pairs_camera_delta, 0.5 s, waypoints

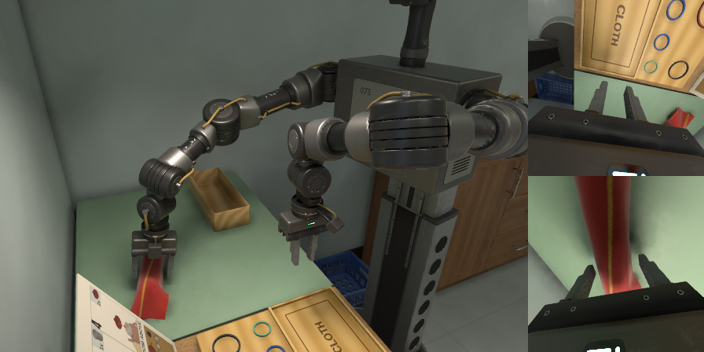R -303 261 987, -17 90 39, 94 3 34, 77. L 90 187 842, -1 90 44, -91 17 -37, 30. Camera 723, 1 -90 -44

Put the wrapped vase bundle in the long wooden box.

R: position x=-6 y=+24 z=+13 rotation rx=+0.4 ry=+6.5 rz=+2.4 | L: position x=+0 y=+0 z=+0
